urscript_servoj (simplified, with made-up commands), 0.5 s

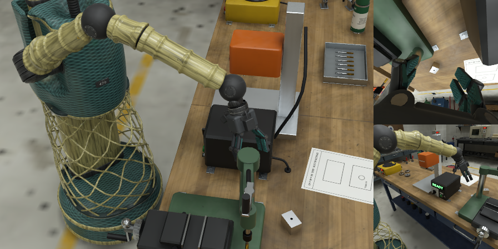R joints 134 -16 27 65 -30 -46 45, 941 189 195, 47 0 -88, 0 100 0, 83. Torso joints 556. Camera 1896 -610 1476, -63 37 -68, 55 84 -5
servoj([2.3429, -0.2874, 0.4649, 1.1280, -0.5215, -0.8109, 0.7855])
rq_move(66)
set_torso([0.556])

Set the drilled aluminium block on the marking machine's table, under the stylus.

servoj([2.0626, -0.3538, 0.5247, 0.7444, -0.7931, -0.8534, 0.8627])
rq_move(73)
set_torso([0.557])
